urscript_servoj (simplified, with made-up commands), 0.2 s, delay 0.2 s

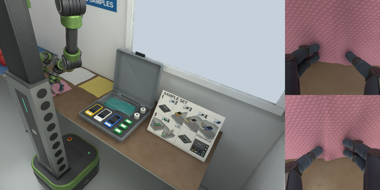R joints -70 11 57 39 -80 67, 151 177 17, 1 0 -100, 99 -14 1, 40, tips 0 -29 145, 12 28 147, -12 29 147. L joints 38 -19 88 -28 -98 -43, 184 367 17, 0 0 -100, -99 14 0, 52, tips 0 35 146, 12 -34 147, -12 -34 146. Torso joints 824. Base. Camera -579 -1056 982, 70 40 -59, 55 -83 9
right: servoj([-1.2257, 0.1940, 0.9890, 0.6862, -1.3967, 1.1706])
right: rq_move(173)
right: set_thumb([0.000, -0.029, 0.145])
right: set_index([0.012, 0.028, 0.147])
right: set_middle([-0.012, 0.029, 0.147])
left: servoj([0.6693, -0.3297, 1.5332, -0.4861, -1.7064, -0.7509])
left: rq_move(151)
left: set_thumb([0.000, 0.035, 0.146])
left: set_index([0.012, -0.034, 0.147])
left: set_middle([-0.012, -0.034, 0.146])
set_torso([0.824])
set_base([0.000, 0.000, 0.0000])

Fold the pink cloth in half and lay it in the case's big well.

right: servoj([-1.2257, 0.1960, 0.9784, 0.6875, -1.3903, 1.1638])
right: rq_move(169)
right: set_thumb([0.000, -0.030, 0.146])
right: set_index([0.012, 0.028, 0.146])
left: servoj([0.6725, -0.3277, 1.5269, -0.4863, -1.7017, -0.7520])
left: rq_move(190)
left: set_thumb([0.000, 0.023, 0.143])
left: set_index([0.012, -0.025, 0.145])
left: set_middle([-0.012, -0.025, 0.145])
